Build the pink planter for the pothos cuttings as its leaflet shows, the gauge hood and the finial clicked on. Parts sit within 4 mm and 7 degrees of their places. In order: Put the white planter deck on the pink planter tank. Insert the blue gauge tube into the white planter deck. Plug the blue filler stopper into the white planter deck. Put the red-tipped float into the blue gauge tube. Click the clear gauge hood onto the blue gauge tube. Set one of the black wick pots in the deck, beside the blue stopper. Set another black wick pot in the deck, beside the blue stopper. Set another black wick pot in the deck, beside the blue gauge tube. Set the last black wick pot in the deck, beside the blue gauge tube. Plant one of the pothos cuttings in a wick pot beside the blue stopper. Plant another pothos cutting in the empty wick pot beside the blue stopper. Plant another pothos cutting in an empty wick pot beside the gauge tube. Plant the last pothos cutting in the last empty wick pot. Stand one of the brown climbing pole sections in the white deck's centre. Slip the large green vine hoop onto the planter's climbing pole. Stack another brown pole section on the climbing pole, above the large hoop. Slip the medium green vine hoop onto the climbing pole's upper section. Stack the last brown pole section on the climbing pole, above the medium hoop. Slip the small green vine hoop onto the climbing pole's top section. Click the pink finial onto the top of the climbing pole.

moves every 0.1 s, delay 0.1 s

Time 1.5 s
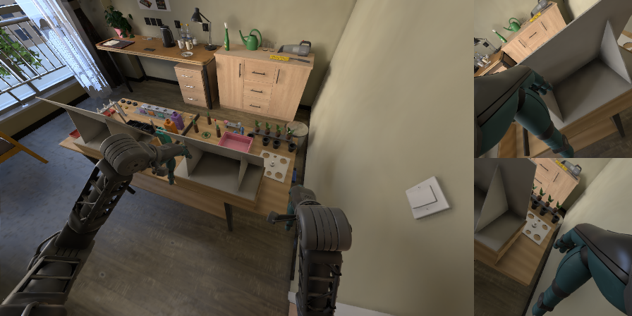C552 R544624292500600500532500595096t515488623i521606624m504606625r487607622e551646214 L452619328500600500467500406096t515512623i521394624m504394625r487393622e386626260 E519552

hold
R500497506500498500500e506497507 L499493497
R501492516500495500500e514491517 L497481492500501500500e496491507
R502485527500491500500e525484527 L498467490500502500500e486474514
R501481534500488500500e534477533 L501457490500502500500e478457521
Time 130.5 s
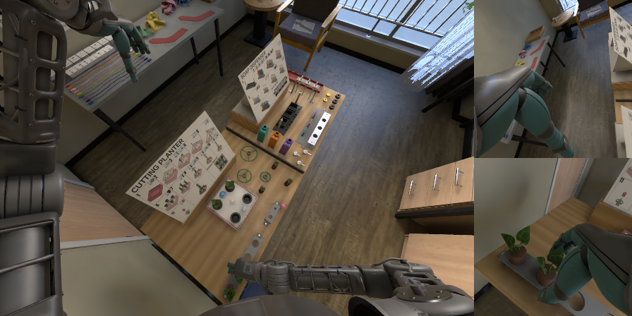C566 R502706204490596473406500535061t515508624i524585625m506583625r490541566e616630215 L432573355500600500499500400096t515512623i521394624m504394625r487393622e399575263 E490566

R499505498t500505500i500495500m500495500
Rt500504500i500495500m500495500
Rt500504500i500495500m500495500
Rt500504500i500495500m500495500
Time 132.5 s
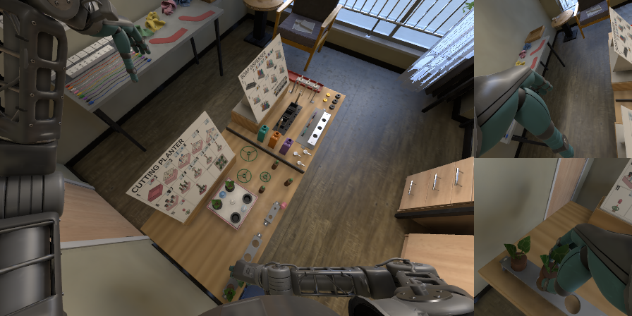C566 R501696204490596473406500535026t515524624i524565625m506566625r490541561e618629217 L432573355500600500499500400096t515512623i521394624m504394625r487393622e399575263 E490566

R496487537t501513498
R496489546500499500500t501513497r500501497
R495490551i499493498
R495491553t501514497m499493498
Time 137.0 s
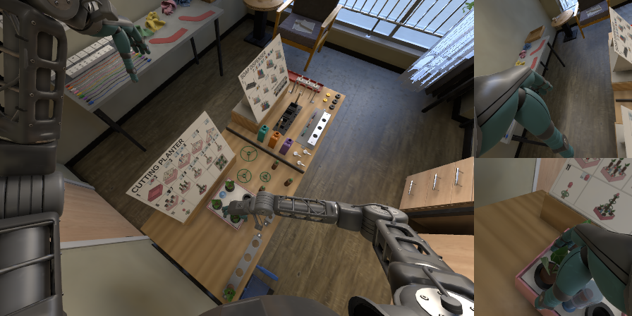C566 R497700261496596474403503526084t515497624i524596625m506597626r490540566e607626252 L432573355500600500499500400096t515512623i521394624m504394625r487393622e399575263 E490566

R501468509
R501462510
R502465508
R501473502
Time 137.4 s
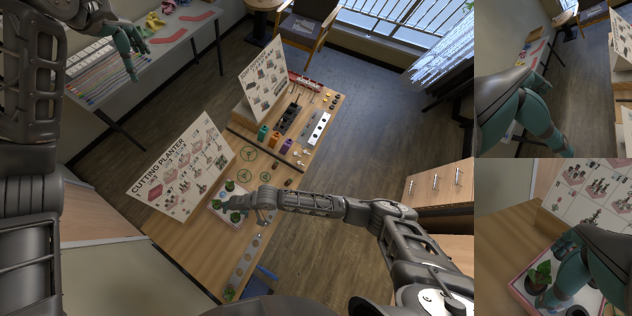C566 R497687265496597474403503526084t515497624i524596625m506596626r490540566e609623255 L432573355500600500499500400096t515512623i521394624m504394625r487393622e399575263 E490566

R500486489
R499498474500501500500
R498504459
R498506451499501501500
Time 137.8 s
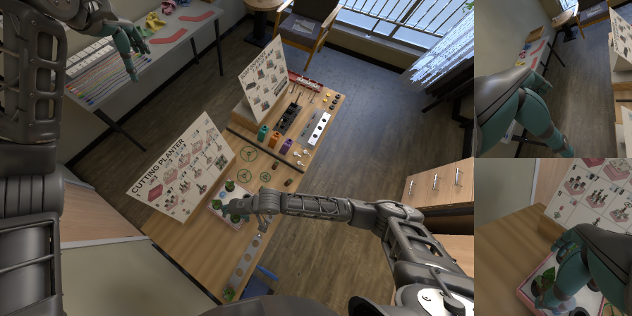C566 R497683255496596474404503527084t515497624i524596625m506596626r490540566e612623252 L432573355500600500499500400096t515512623i521394624m504394625r487393622e399576263 E490566

R497506447499502501500e503512475
R498507445500502501500e502512472
R497507445500502501500
R497507445499502501500
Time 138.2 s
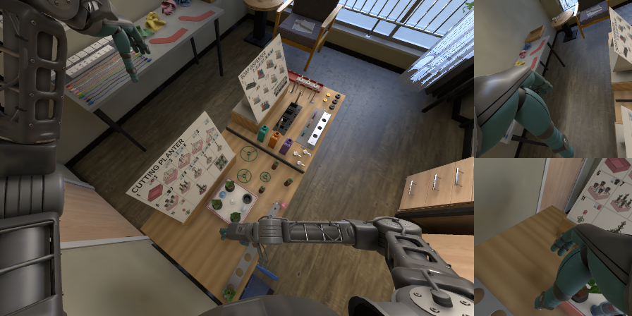C566 R496685235494596474404502529084t515497624i524596625m506596626r490540566e613627243 L432573355500600500499500400096t515512623i521394624m504394625r487393622e399575263 E490566

R498507445499502501500
R498506445500502501500
R498506447500502501500
R498506451
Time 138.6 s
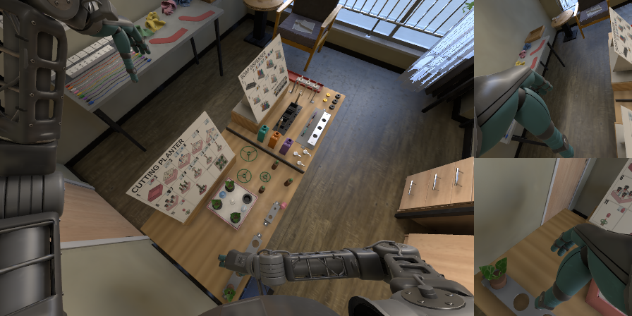C566 R495688208491596473406501533084t515497624i524596625m506596626r490540566e612632222 L432573355500600500499500400096t515512623i521394624m504394625r487393622e399576263 E490566

R498505461
R499505472500500501500e498502483
R500503486e499501493
R500501496e499500498
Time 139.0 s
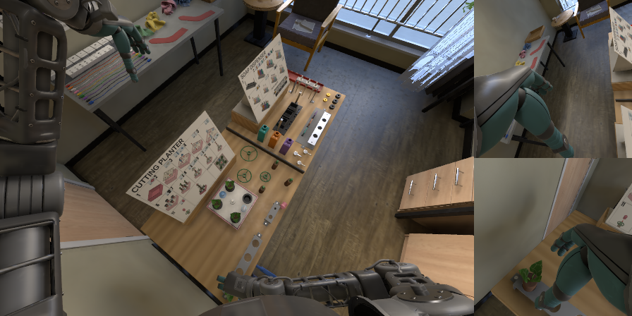C566 R494690196490596473406500533084t515497624i524596625m506596626r490540566e612633214 L432573355500600500499500400096t515512623i521394624m504394625r487393622e399575263 E490566

Re499500500
R500500500
hold
hold
R499510496499501500500t500506500i500495500m500496500
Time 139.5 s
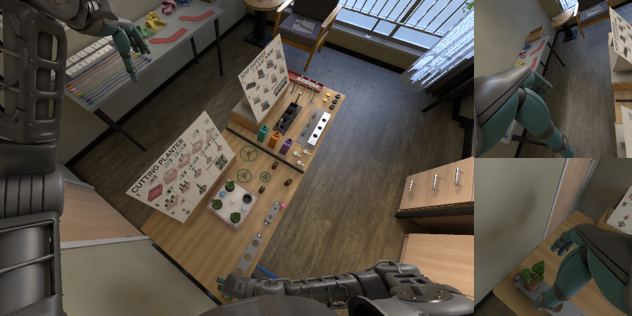C566 R494690195490596473406500533084t515497624i524596625m506596626r490540566e612633214 L432573355500600500499500400096t515512623i521394624m504394625r487393622e399575263 E490566

R498520492
R497523491t500505500i500495500m500496500
R497522493t500505500i500495500m500495500
R498519495t500505500i500495500
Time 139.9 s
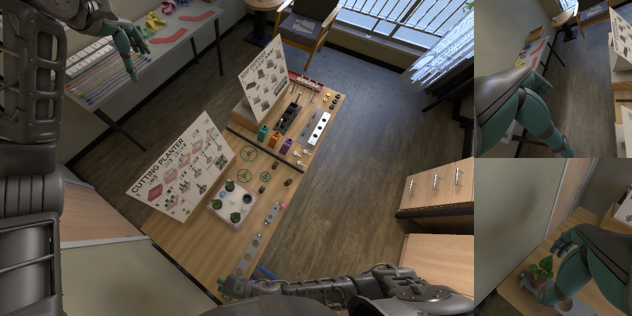C566 R493699192490596472406500534071t515504624i524589625m506591626r490540566e609635211 L432573355500600500499500400096t515512623i521394624m504394625r487393622e399575263 E490566

R498517495t500505500i500495500m500495500
R499515495t500505500i500495500m500495500
R499514496t500505500i500495500m500495500
R499512497t500504500i500495500m500495500
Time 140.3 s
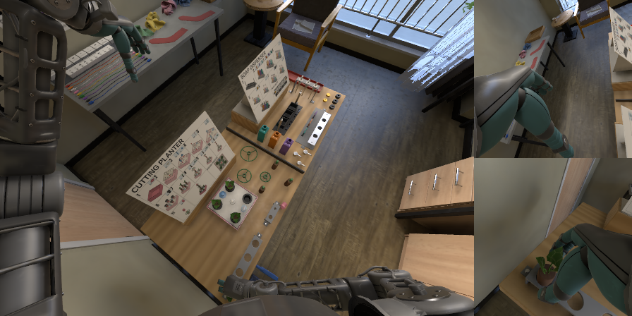C566 R492706190490595472406500534058t515510624i524583625m506584626r490540566e607636209 L432573355500600500499500400096t515512623i521394624m504394625r487393622e399575263 E490566

R499510498t500504500i500495500m500495500
Rt500504500i500495500m500495500
Rt500504500i500495500m500495500
R500500500t500504500i500495500m501494500
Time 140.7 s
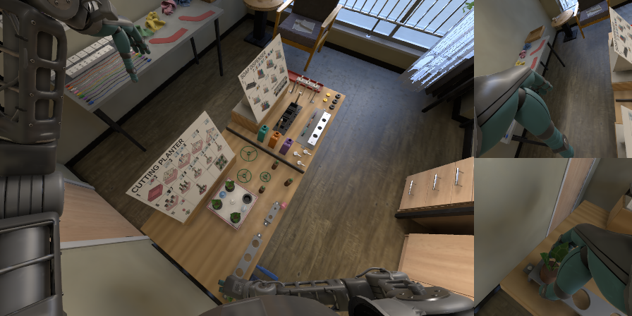C566 R492708189490596472406500534048t515515624i524577625m506579626r490540566e606637209 L432573355500600500499500400096t515512623i521394624m504394625r487393622e399575263 E490566

Rt500504500i500495500m501494500
Rt500504500i500495500m500494500
Rt500504500i500495500m500494500
Rt500504500i500495500m500494500
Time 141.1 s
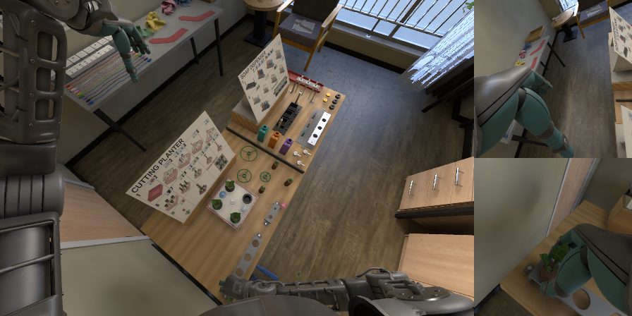C566 R492708189490596472406500534035t515520624i524570625m506570626r490540566e606637209 L432573355500600500499500400096t515512623i521394624m504394625r487393622e399575263 E490566

Rt500504500i500495500m500494500
Rt500504500i500495500m500499499
Rt500505500i500495500
Rt500503500i500498500m500496499
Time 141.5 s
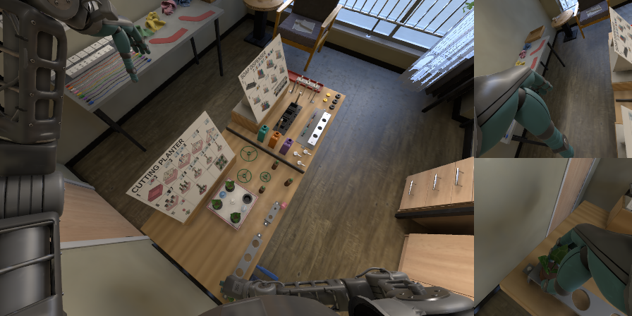C566 R492708189490596472406500534029t515523625i524566626m507568626r490540566e606637209 L432573355500600500499500400096t515512623i521394624m504394625r487393622e399575263 E490566

R501499500t501509498i499496498m500492498r500501498
R501490500t501511497i498494498m499491498r500500497
R501480499m499493498r500500497e504498503
R500473499t501513497i499493498m500492498r500500497e505497503
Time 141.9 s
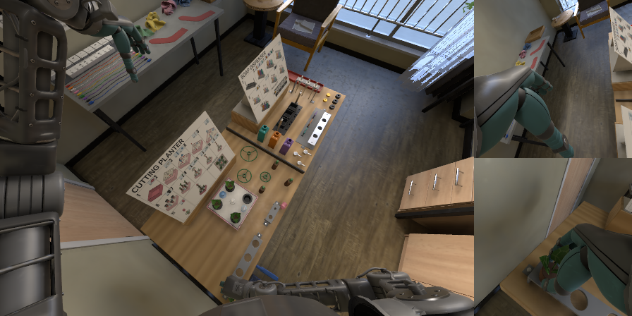C566 R492704189490596472406500534026t515524624i523565625m506566625r490540563e607636209 L432573355500600500499500400096t515512623i521394624m504394625r487393622e399575263 E490566

R500471503r500500497e505496502
R501475509r500500497e505496506
R503482518r500500497e506497513
R506484531e508495521
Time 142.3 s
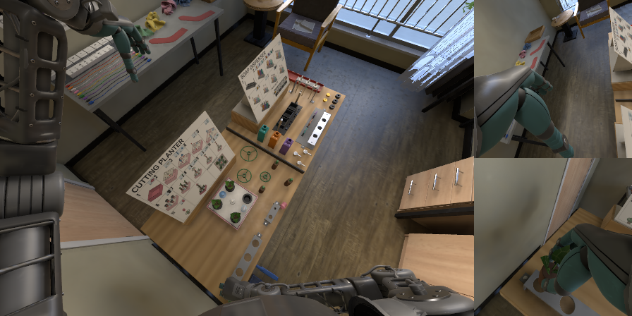C566 R493694193490596472406500534026t515524624i524565625m507565626r490540559e610634212 L432573355500600500499500400096t515512623i521394624m504394625r487393622e399576263 E490566

R508482540r500501498e510493527
R510482545e511490532
R510482547
R510482548r500501499
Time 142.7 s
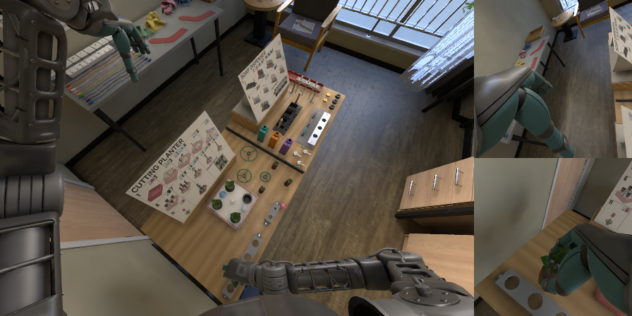C566 R497686212490596472406500534026t515524624i524565625m507565626r490541557e615630225 L432573355500600500499500400096t515512623i521394624m504394625r487393622e399575263 E490566

R510482549
R510483549
R509483549r499501499
R509483548
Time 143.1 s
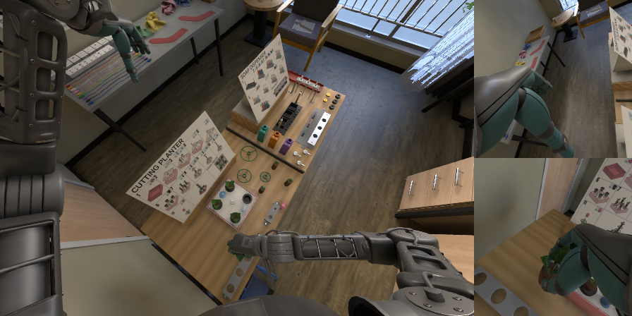C566 R501678233490596472406500534026t515524624i524565625m507565626r490542556e619622239 L432573355500600500499500400096t515512623i521394624m504394625r487393622e399575263 E490566

R510483548
R510483549
R510483549
R510483549500499500500
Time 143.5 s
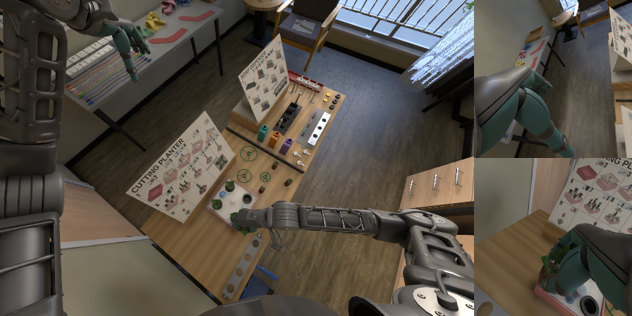C566 R505672252490596472406500534026t515524624i524565625m507565626r489543556e622616247 L432573355500600500499500400096t515512623i521394624m504394625r487393622e399575263 E490566

R510485548
R509489548
R509494546t500514497
R508503538t500515496
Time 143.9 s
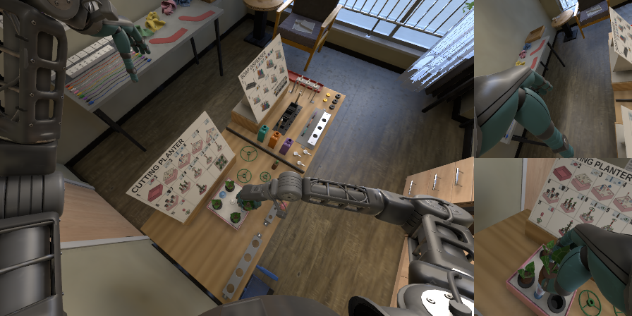C566 R510666275491596472406500533026t515524624i524565625m507565626r489543556e623607256 L432573355500600500499500400096t515512623i521394624m504394625r487393622e399575263 E490566

R506513529t501517496i499492498m499491497
R503523518t501518495m499490496
R502531509
R501537503e492510500
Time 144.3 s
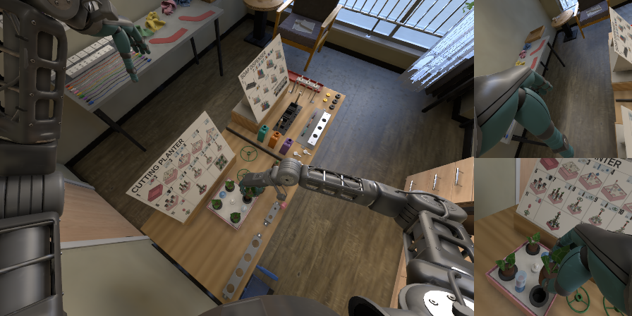C566 R512673284491595472405501533025t515524624i524565625m506565626r489543556e621608257 L432573355500600500499500400096t515512623i521394624m504394625r487393622e399575263 E490566

R500539500i499491498
R500533500
R500524499
R500512500
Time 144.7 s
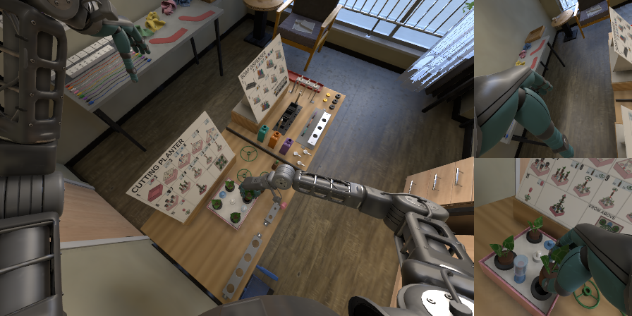C566 R512690284491595472405500533025t515524624i524564626m506565626r489543556e617614256 L432573355500600500499500400096t515512623i521394624m504394625r487393622e399575263 E490566

hold
hold
hold
hold
R500501500501498498500
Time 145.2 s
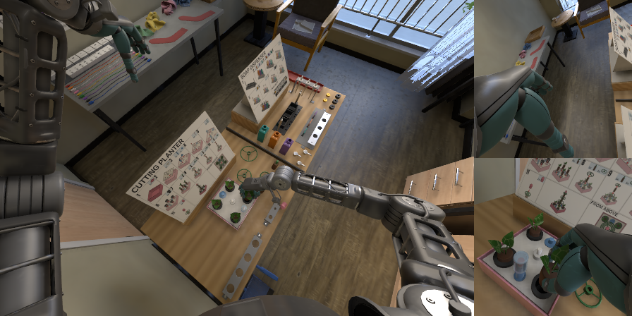C566 R512691284491596472405500533025t515524624i524564626m506565626r489543556e617615256 L432573355500600500499500400096t515512623i521394624m504394625r487393622e399575263 E490566

R499502500502496497500
R499503500502495497500
R499504500502495497500
R500508500
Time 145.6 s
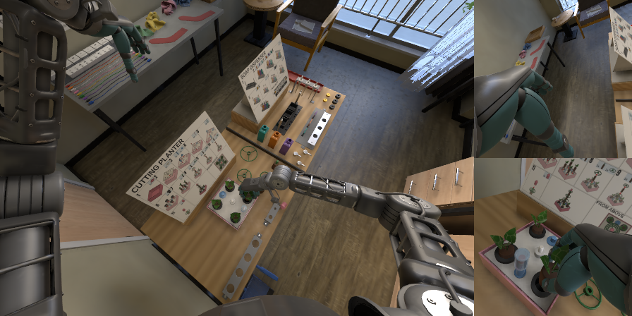C566 R512692284497597474404504526025t515524624i524564626m506565626r489543556e615615258 L432573355500600500499500400096t515512623i521394624m504394625r487393622e399575263 E490566

R499512500
R500516500
R500518500
R500516500
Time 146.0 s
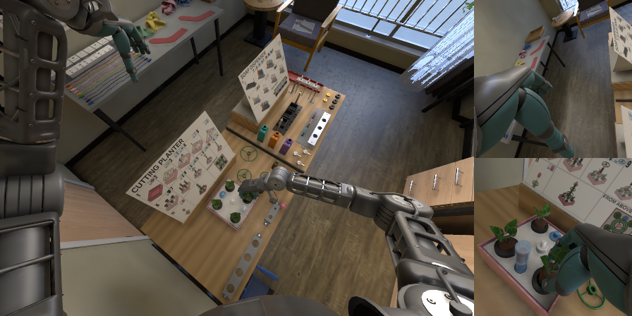C566 R512699284498597474403504526025t515524624i524564626m506565626r489543556e612618258 L432573355500600500499500400096t515512623i521394624m504394625r487393622e399575263 E490566

R500512499
R500508500
R500506500
hold
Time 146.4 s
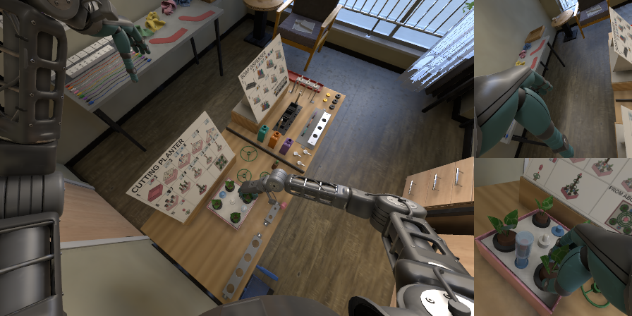C566 R511702284497597474403504526025t515524624i524564626m506565626r489543556e611619257 L432573355500600500499500400096t515512623i521394624m504394625r487393622e399575263 E490566

Rt502518496i498491497m500491497
hold
hold
Rt501509498i499496499m500496499
